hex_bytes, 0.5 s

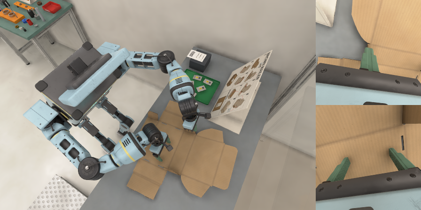R -37 1027 323, 24 96 -11, -43 0 -90, 100. L 131 960 418, 24 96 -12, -44 0 -90, 0. Base. Camera 1864, -6 86 51, 100 7 0

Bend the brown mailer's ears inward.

8008008008008008001756217995DB80A7E4800FF2800800800
